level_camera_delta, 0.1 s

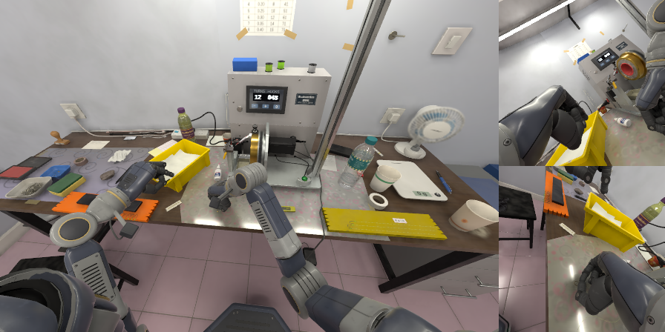R -110 521 337, -8 99 -11, -77 1 64, 0, tips 17 40 106, 19 53 108, 6 44 74, -10 40 65, -21 39 59. L -251 381 366, 32 64 69, -28 77 -58, 0, tips 21 -44 80, 17 -48 124, 6 -44 74, -10 -41 66, -22 -39 60. Base. Head 6 43. Camera 1290, 0 68 73, 100 0 0

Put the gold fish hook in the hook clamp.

R498503499502498502502t500494500i499507499m500500501r500500501l500500500 L500500500t501500500i500500500m500500501r500500500l500500500 B500500500
